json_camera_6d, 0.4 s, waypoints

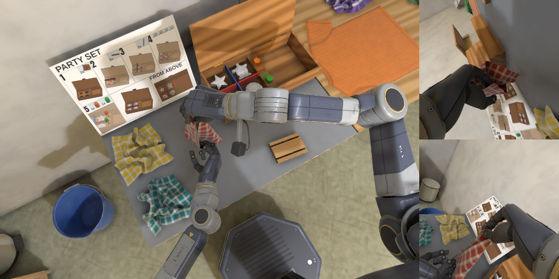R -52 -56 691, -35 20 92, -89 -37 -26, 0, tips 15 38 125, 24 48 125, 8 49 127, -10 43 56, -22 42 51. L -40 34 861, -59 -61 53, -78 59 -19, 24, tips 15 -28 125, 24 -66 125, 6 -66 125, -10 -40 66, -22 -39 60. Base. Camera 946, -1 -32 -95
{"right": {"position": [-0.052, -0.056, 0.691], "rotation": [-0.287, 0.908, -0.303, -0.892, -0.369, -0.260], "gripper": 0.000, "thumb": [0.015, 0.038, 0.125], "index": [0.024, 0.048, 0.125], "middle": [0.008, 0.049, 0.127], "ring": [-0.010, 0.043, 0.056], "little": [-0.022, 0.042, 0.051]}, "left": {"position": [-0.040, 0.034, 0.861], "rotation": [0.198, 0.525, 0.828, -0.781, 0.594, -0.190], "gripper": 0.024, "thumb": [0.015, -0.028, 0.125], "index": [0.024, -0.066, 0.125], "middle": [0.006, -0.066, 0.125], "ring": [-0.010, -0.040, 0.066], "little": [-0.022, -0.039, 0.060]}, "base": [0.000, 0.000, 0.000]}

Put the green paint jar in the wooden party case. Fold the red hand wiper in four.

{"right": {"position": [-0.052, -0.057, 0.691], "rotation": [-0.287, 0.909, -0.303, -0.892, -0.369, -0.260], "gripper": 0.000, "thumb": [0.017, 0.057, 0.118], "index": [0.022, 0.040, 0.122], "middle": [0.006, 0.040, 0.122], "ring": [-0.010, 0.043, 0.056], "little": [-0.022, 0.042, 0.051]}, "left": {"position": [-0.037, 0.031, 0.863], "rotation": [0.198, 0.524, 0.828, -0.781, 0.595, -0.190], "gripper": 0.017, "thumb": [0.015, -0.034, 0.124], "index": [0.024, -0.064, 0.125], "middle": [0.006, -0.064, 0.125], "ring": [-0.010, -0.040, 0.065], "little": [-0.021, -0.039, 0.058]}, "base": [0.000, 0.000, 0.000]}
